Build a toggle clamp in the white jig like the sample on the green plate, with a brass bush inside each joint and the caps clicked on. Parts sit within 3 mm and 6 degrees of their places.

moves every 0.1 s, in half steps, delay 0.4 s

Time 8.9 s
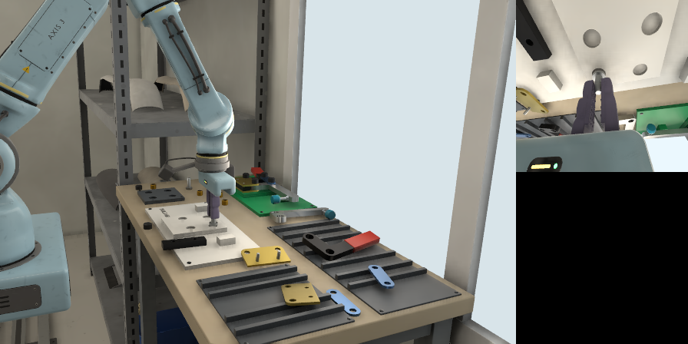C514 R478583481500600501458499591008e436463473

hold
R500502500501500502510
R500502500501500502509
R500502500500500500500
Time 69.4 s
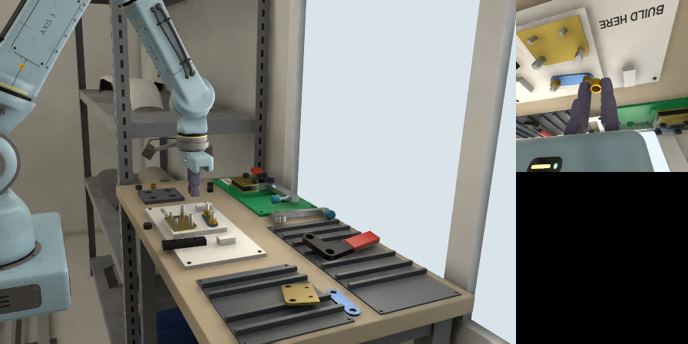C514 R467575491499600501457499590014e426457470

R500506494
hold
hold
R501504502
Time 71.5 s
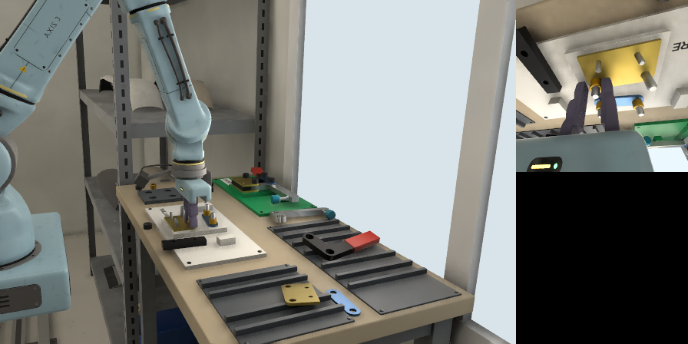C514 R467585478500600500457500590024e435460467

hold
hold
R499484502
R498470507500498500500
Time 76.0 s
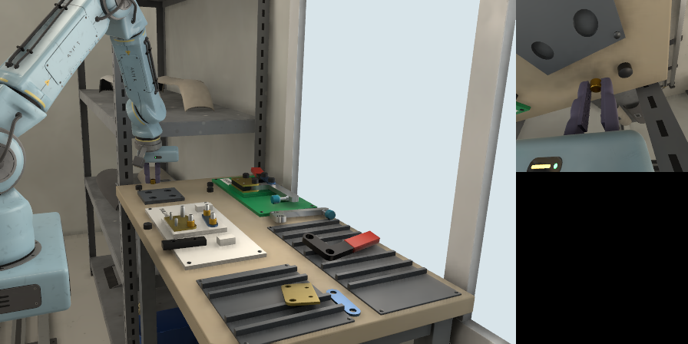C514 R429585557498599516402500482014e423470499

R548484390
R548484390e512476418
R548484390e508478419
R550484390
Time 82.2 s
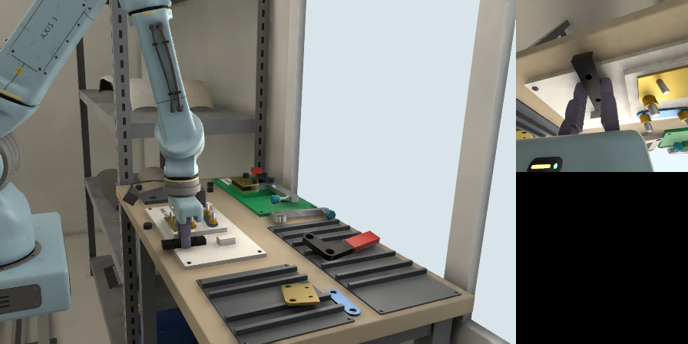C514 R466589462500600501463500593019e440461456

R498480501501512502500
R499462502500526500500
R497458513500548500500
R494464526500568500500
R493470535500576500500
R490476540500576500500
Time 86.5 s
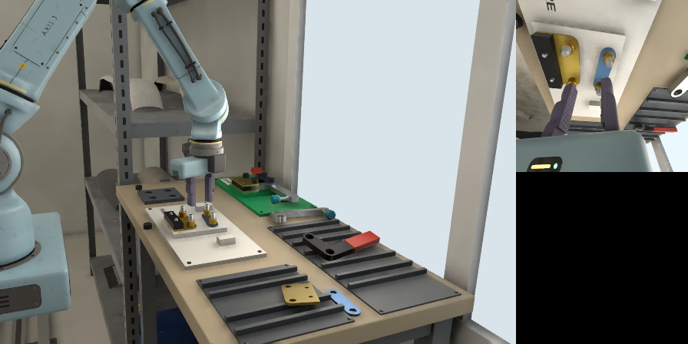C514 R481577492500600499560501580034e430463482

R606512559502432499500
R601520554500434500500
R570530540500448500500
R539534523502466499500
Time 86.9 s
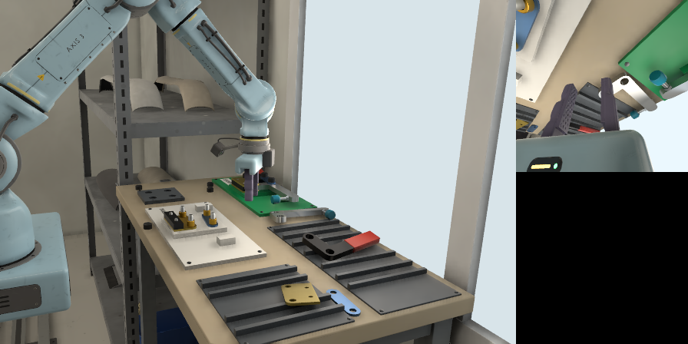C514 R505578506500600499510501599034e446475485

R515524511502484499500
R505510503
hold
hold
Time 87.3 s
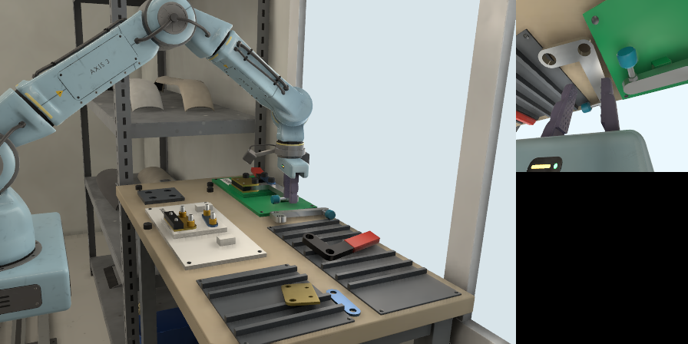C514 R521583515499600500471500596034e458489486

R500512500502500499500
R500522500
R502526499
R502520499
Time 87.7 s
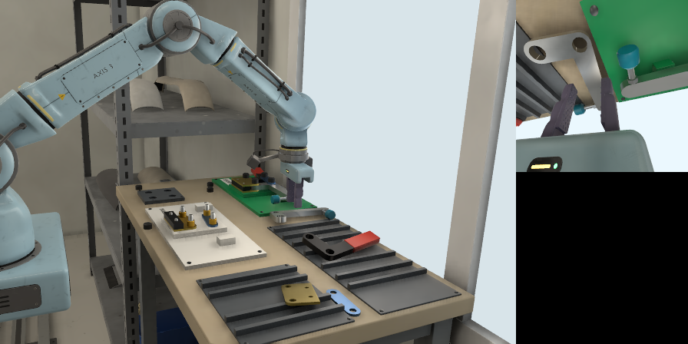C514 R521584515500600500469500595034e459490486

R501512496
R502504491
R504500491
R504500491
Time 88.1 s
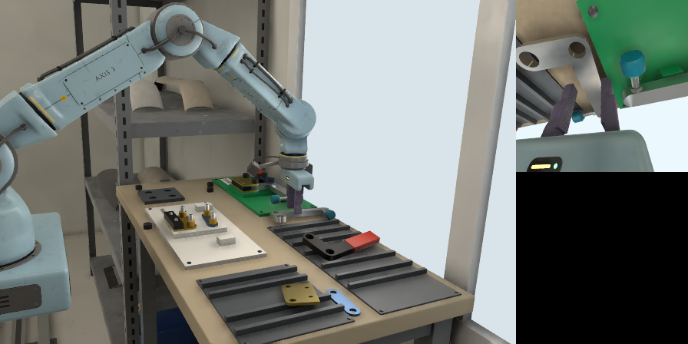C514 R522589515500600501469499595034e460492486

R502500493
hold
hold
hold
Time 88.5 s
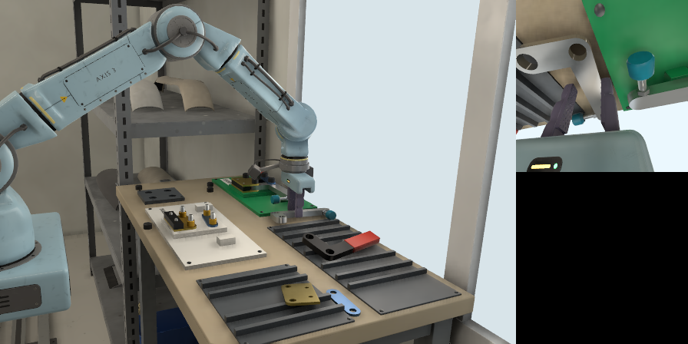C514 R522590513500600501469499595034e461492485

R500506500484498496500
R500510500471498491466
R499508504478498493500
R501502502
hold
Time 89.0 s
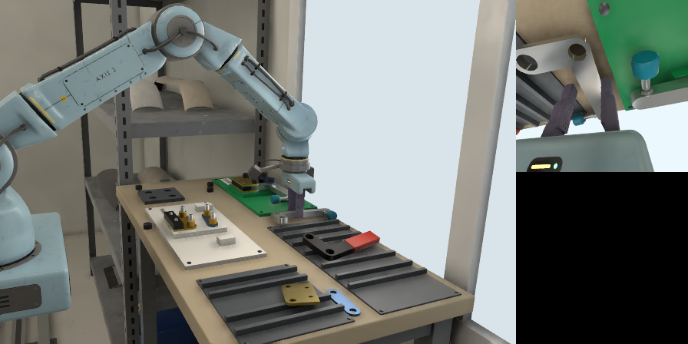C514 R522590512500600499469501595034e460493487

hold
hold
R498484501
R495468497500506500500
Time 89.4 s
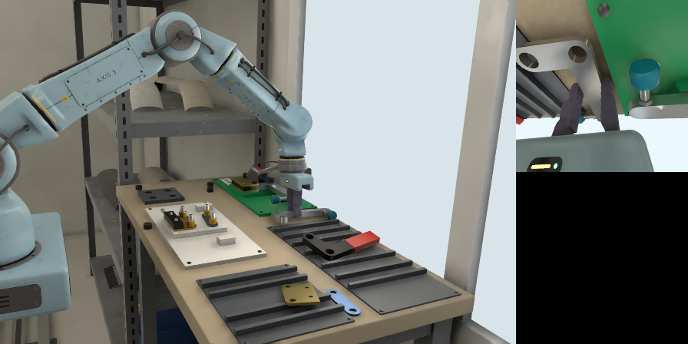C514 R522591513504599487468514594025e458495493

R482456480502526499500
R465454460504548501500
R449460439506562500500
R438468429506570498500
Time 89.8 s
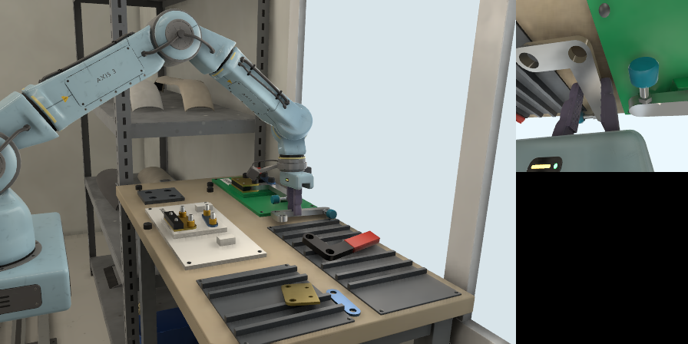C514 R522588513503599487470514594024e457493492

R433476424506574498500
R432480422506572498500
R432482421506574498500
R432482421505574497500
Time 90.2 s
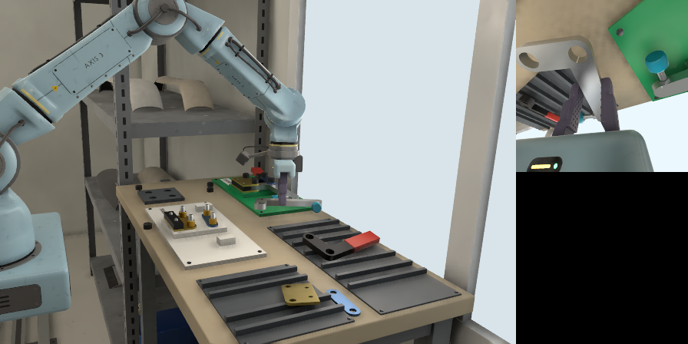C514 R512580501499600491513509599024e450480487

R432488422505574495500
R437496425503568495500
R455510446501554498500e482486492
R473520468502536499500e496500501
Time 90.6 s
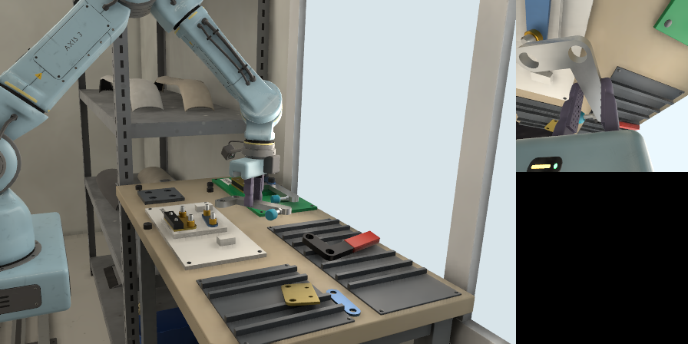C514 R495576482498600497569504573024e440469480

R488516485500518500500e503504503
hold
hold
hold
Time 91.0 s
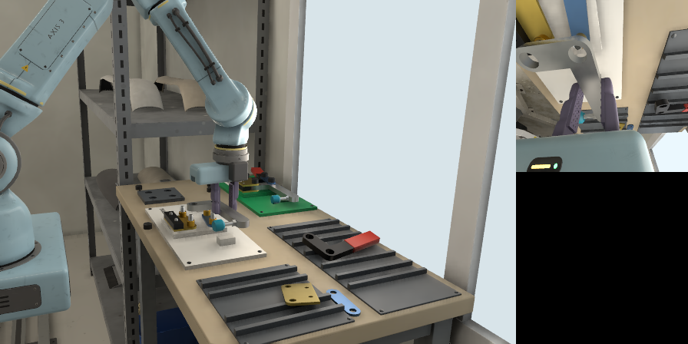C514 R487578472499600500589501545024e436464477

hold
hold
hold
R499510502500502500500
R499520502
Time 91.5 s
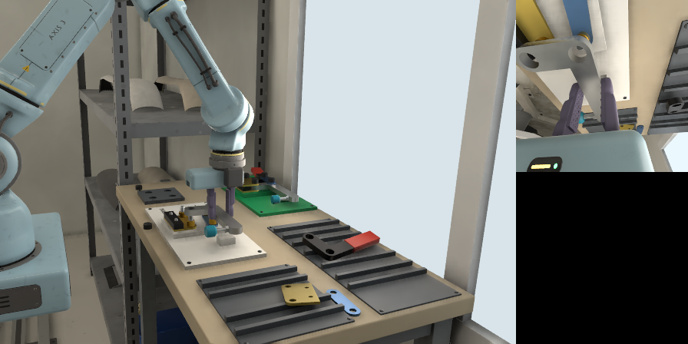C514 R486579471499600500590501543024e436465477

R501522502
R500516500
R500514500
R500514500
R500508500
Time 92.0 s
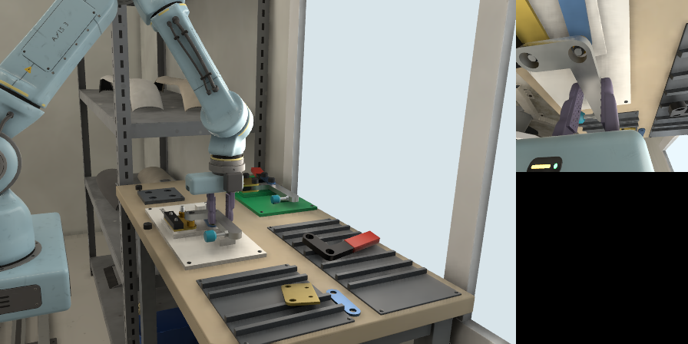C514 R486583472499600500591501543024e438466478

hold
hold
R500502500500500500510
R500502500500500500508
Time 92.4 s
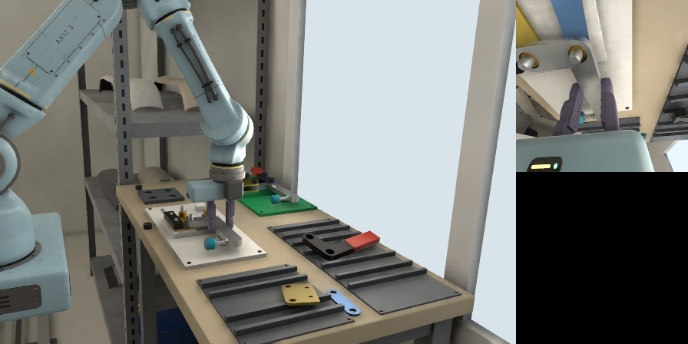C514 R486585472499600500591501543025e440468478

hold
hold
hold
hold
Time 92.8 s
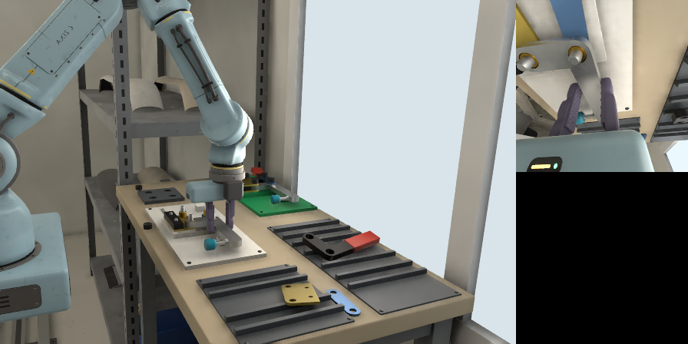C514 R486586472499600500590501543033e440468478

R502488501
R510474499502498499500
R537468490506492500500
R565470481511488501500
R590478473513484503500
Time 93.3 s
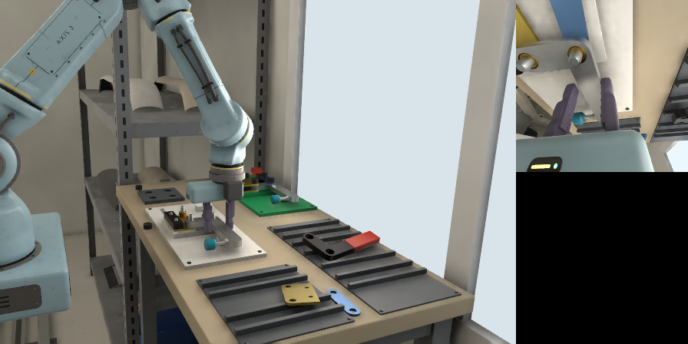C514 R487585472499600500591501542033e440468478

R602486470516482504500
R609494468517482504500
R609498468517482504500
R604504469517484504500
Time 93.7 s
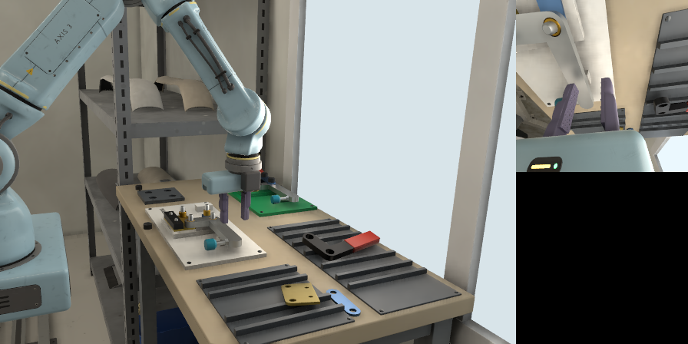C514 R502578468498600508586498551033e445468471

R594512472516484504500
R567522479511488503500
R538528488507492502500
R514518498504496501500
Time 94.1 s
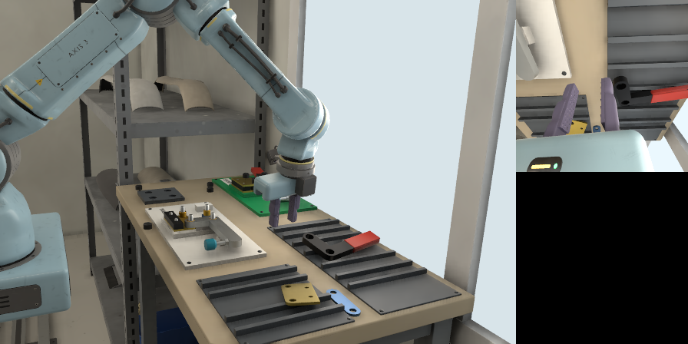C514 R525578461492598520579494561033e461480460

hold
R500500500
hold
R501502502
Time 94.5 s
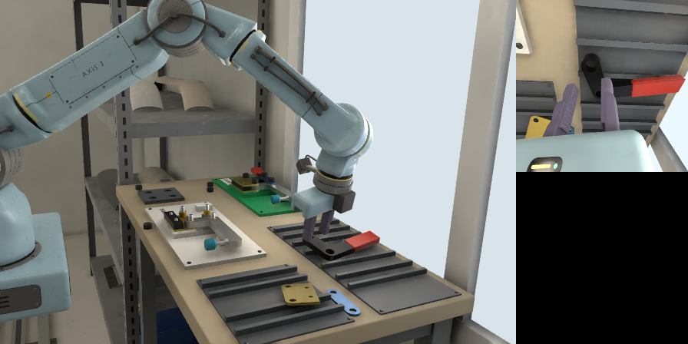C514 R533582459489596524575492565033e469490455

R501510504498500501500
R502518506496500501500
R500524506
R499522504
R499514502
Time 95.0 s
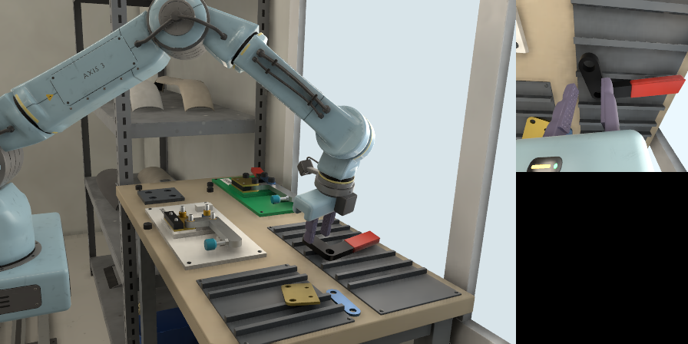C514 R533583459489596524575492565033e470491455

hold
hold
R500500500500500500467
hold
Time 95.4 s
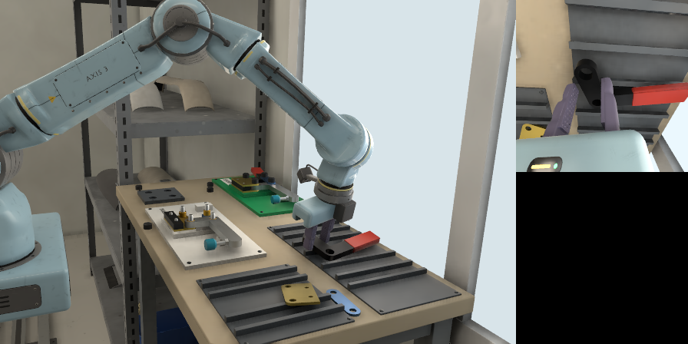C514 R533587460489597523575493565033e471493456

hold
hold
hold
hold
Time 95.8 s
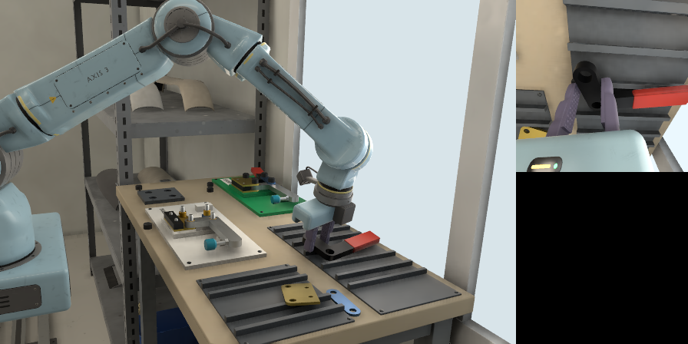C514 R533587460489597523575493565025e471493456

R498482501500496500500
R491464504498492499500
R466458519497480497500
R435460535495466495500
R411470546492458494500
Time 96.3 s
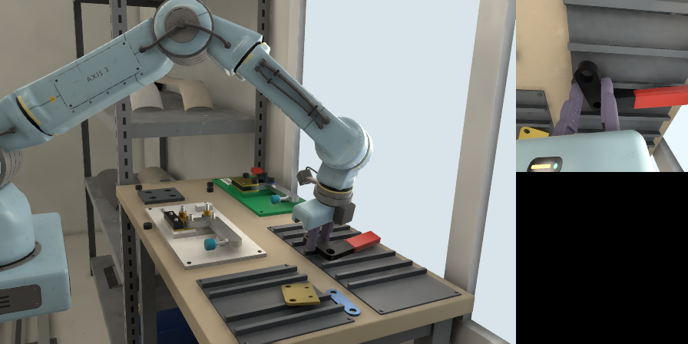C514 R532586460488597523575494566024e471492456

R400478551492454492500
R398486553492452492500
R397488556492450492500
R397488556494452491500
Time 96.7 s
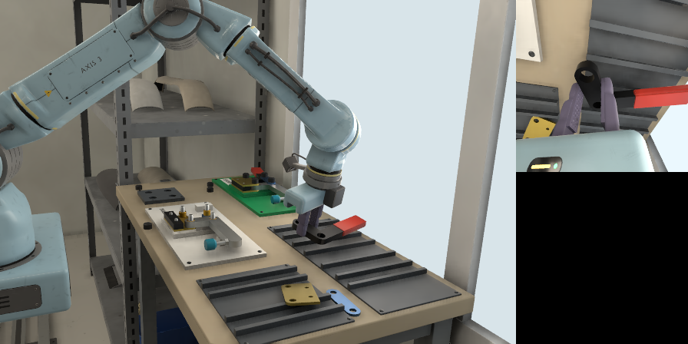C514 R523579465487598517562494579024e461480461

R395488556496452491500
R398488553496454491500
R397490558497452490500
R401496555497454490500
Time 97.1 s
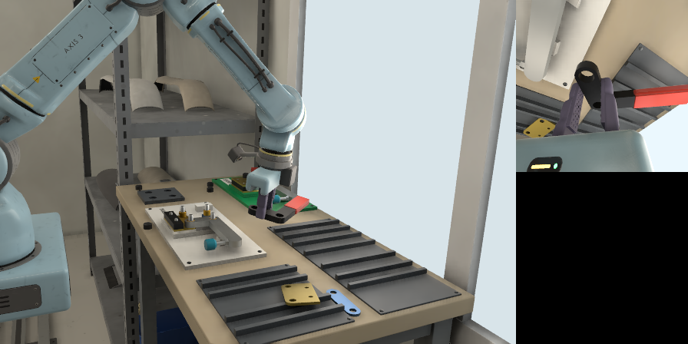C514 R500577477489599507529497596024e446468467

R408504551499456490500
R433516538500466492500
R464522520501480496500
R486516508501490498500
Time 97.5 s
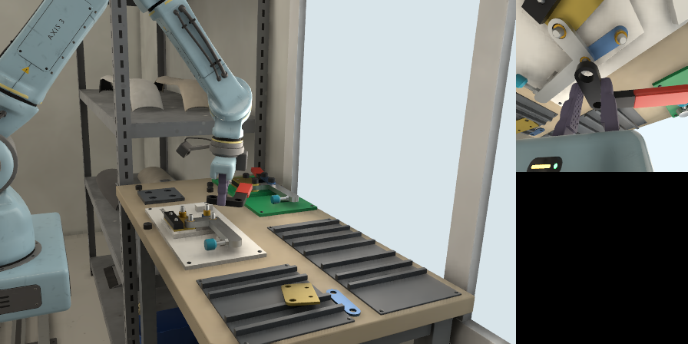C514 R478575489494600501494498600024e431460471

hold
R500498500500500500500
hold
hold
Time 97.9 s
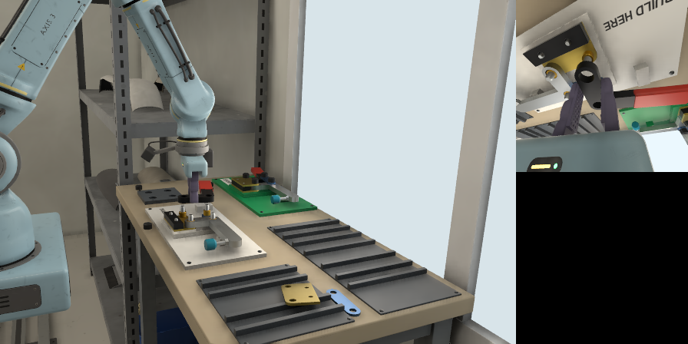C514 R466579495499600500472500596024e427459474

hold
R500498500502500499500
hold
hold
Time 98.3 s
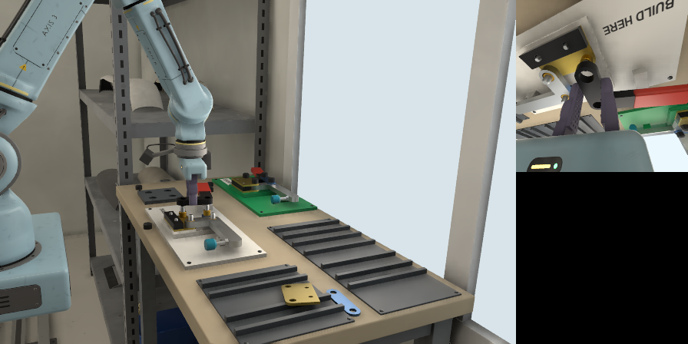C514 R465579495499600499472500596024e427459475

R499510498
R501520496503500497500
R501522496
R501516498
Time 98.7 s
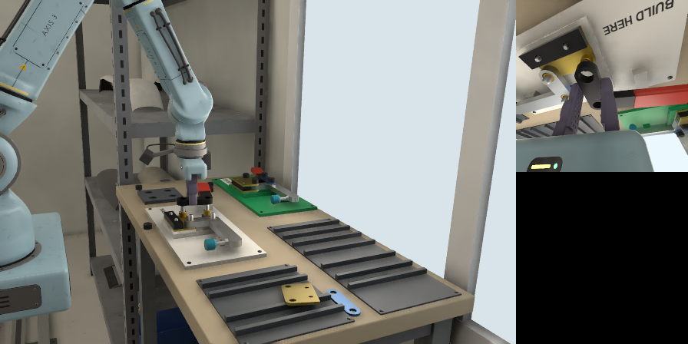C514 R465579495500600500471500596024e427459474

R500516500
R498516501
R498510501
hold
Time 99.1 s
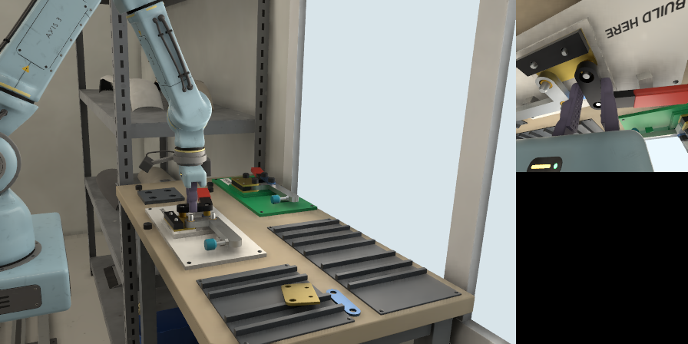C514 R466583494501600501471499596024e431461475

hold
R500500500500500500510
R500500500500500500508
hold
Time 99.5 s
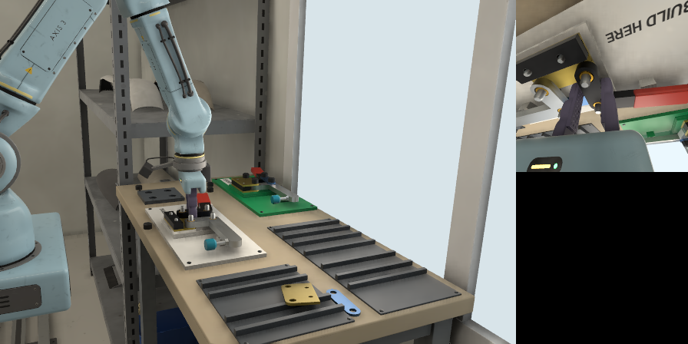C514 R465586494501600501472499596024e432462476

hold
hold
hold
R501484502
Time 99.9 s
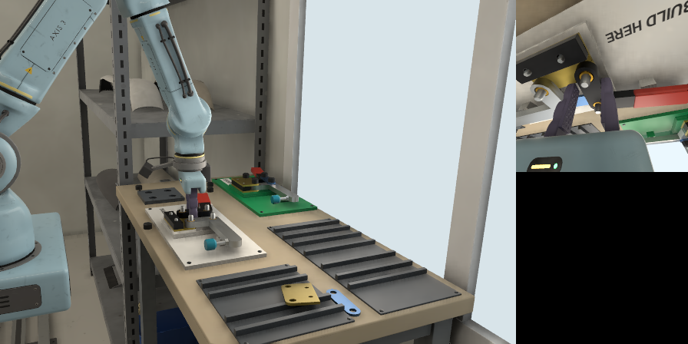C514 R465586494501600501472499596033e432462476

R502468499500498500500
R511462480498488501500
R525464454497476503525
R542476423495462503500
R556490399495452503500
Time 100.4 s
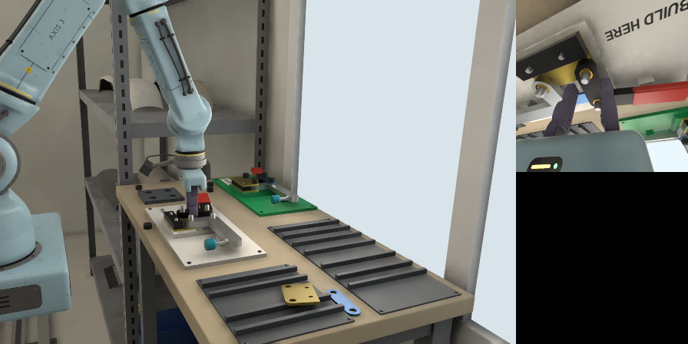C514 R466582495501600501471499596033e430460475

R562500387495448503500
R561504385495450503500
R561504385492450502500
R564506386492448500500
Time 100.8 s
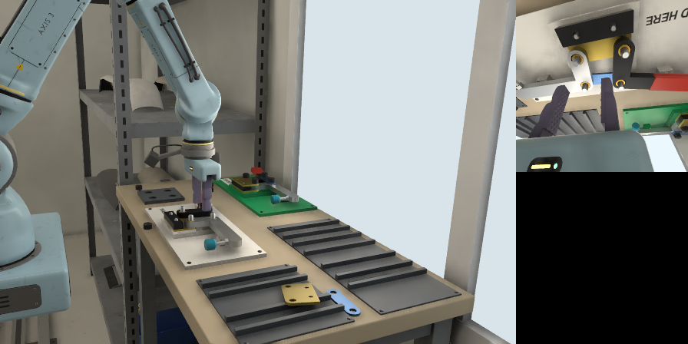C514 R474577479499600498447501585057e432458464

R562504387492448500500
R562504387492450500500
R564504386494448500500
R562506387494448500500
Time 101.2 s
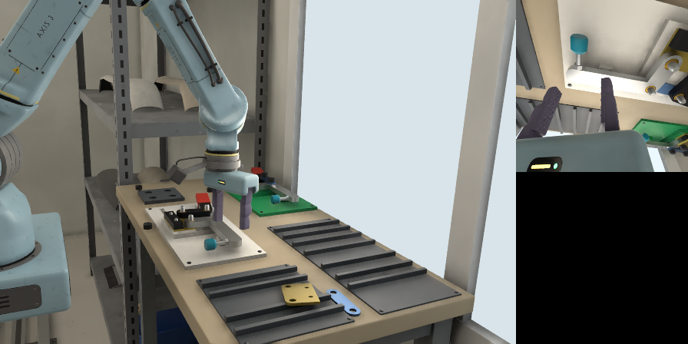C514 R488578455499600493419503558058e441461451

R560510389493450498500
R556518399493454498500
R543528425495464497500
R524532459497476497500
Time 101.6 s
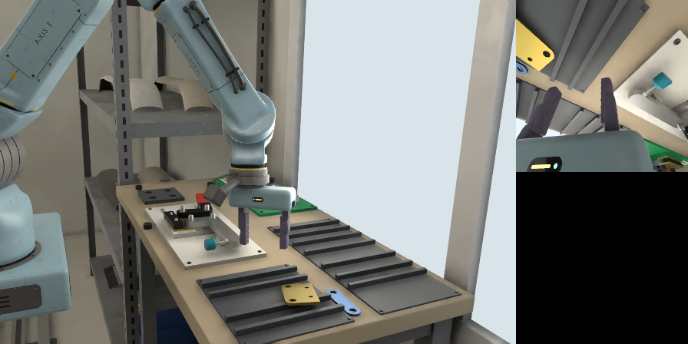C514 R501579430502599488403505523058e447466436

R511520485498488499500
hold
hold
hold
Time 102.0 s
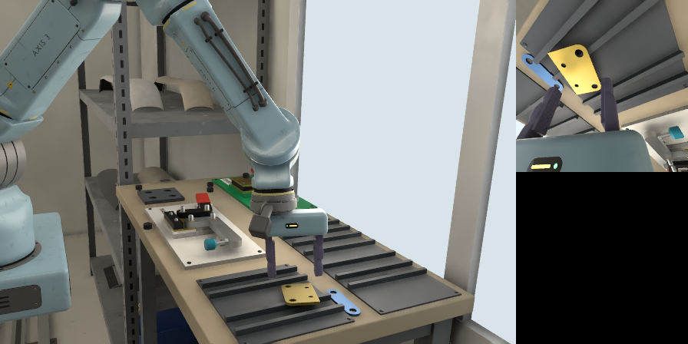C514 R510584414507599486400506495058e453473425

R502508501
R505516503499500502500
R504522501
R502520499
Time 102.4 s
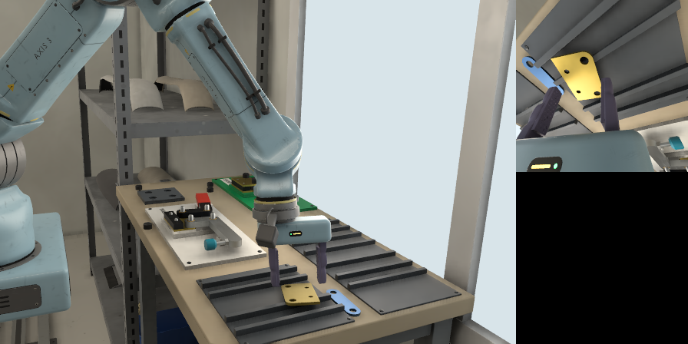C514 R511585414507599486400507494058e454473425

R501512498
hold
R500500500
R500500500500500500460
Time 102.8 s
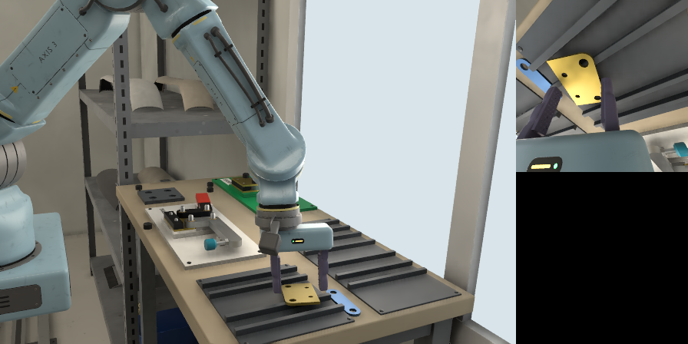C514 R511589414506599485400505494058e456476426

R501500502500500500460
R501500502500500500460
R500500500500500500460
R500500500500500500490
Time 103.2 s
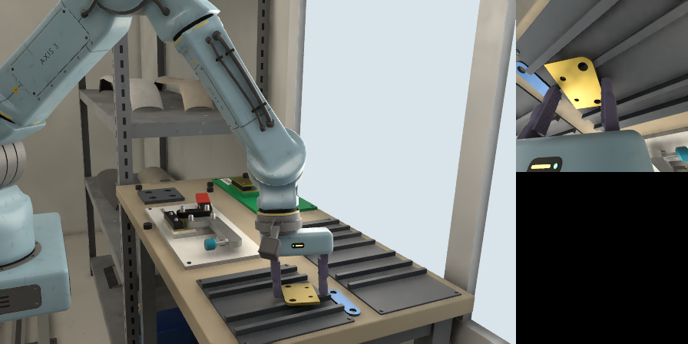C514 R512590413506599485400505494056e457476425

R500500500500500500490
R500500500500500500490
hold
hold
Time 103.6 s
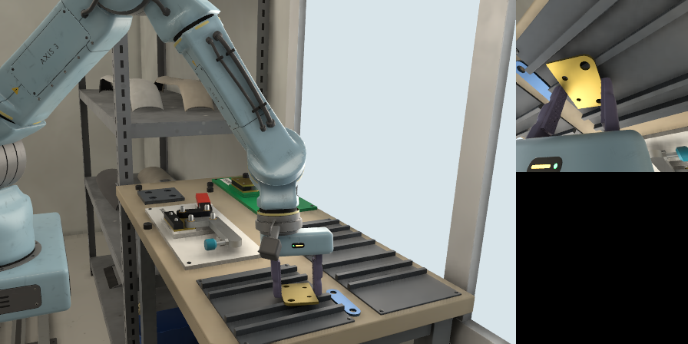C514 R512590414506599485400505494048e457476426

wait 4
R499482502500506500500
R494464508502518499500
R479458530502540499500
R466466552504562501500
R459476566504574501500
R456484569504576501500
R456488569504574499500
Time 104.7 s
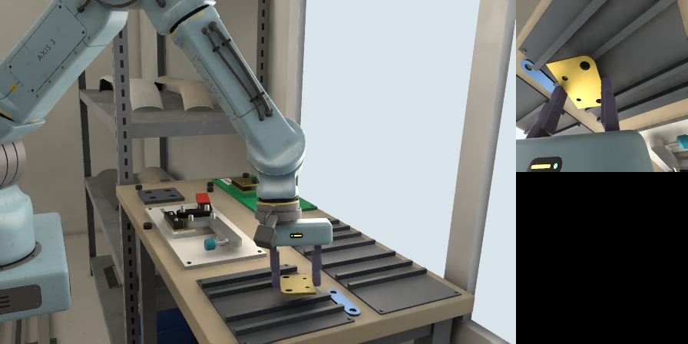C514 R510584416504599485401506509048e454472429

R455490572506574498500
R456492569506574498500
R458494569504576499500
R458492571503576497500
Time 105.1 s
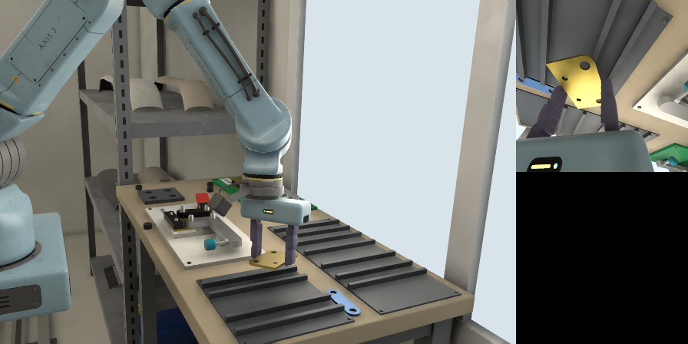C514 R500580431497599488421505561048e449467441

R456492571503576497500
R456492571503574497500
R458492569501574498500
R458490569501576496500
